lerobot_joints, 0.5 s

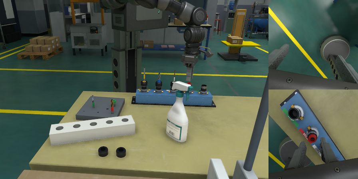R joints 96 9 -119 81 -63 10 -42, 568 -109 144, 0 0 -100, 43 -90 0, 34. L joints -6 132 7 113 -70 38 125, 376 510 441, 0 0 -100, 0 -100 0, 110. Torso joints 751. Base. Camera 1182 -933 503, -73 56 -39, 61 79 0
{"right_j1.pos": 95.6, "right_j2.pos": 8.7, "right_j3.pos": -118.6, "right_j4.pos": 80.8, "right_j5.pos": -63.2, "right_j6.pos": 9.7, "right_j7.pos": -42.3, "right_grip.pos": 31, "left_j1.pos": -6.1, "left_j2.pos": 132.3, "left_j3.pos": 7.2, "left_j4.pos": 113.3, "left_j5.pos": -69.6, "left_j6.pos": 37.6, "left_j7.pos": 125.5, "left_grip.pos": 100, "t1.pos": 751.2, "forward.pos": 0.0, "left.pos": 0.0, "turn_left.pos": 0.0}

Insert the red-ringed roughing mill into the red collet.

{"right_j1.pos": 103.7, "right_j2.pos": 21.0, "right_j3.pos": -116.1, "right_j4.pos": 94.7, "right_j5.pos": -67.8, "right_j6.pos": 11.0, "right_j7.pos": -42.3, "right_grip.pos": 26, "left_j1.pos": -6.1, "left_j2.pos": 132.3, "left_j3.pos": 7.3, "left_j4.pos": 113.4, "left_j5.pos": -69.6, "left_j6.pos": 37.6, "left_j7.pos": 125.6, "left_grip.pos": 100, "t1.pos": 751.1, "forward.pos": -0.3, "left.pos": 0.0, "turn_left.pos": 0.0}
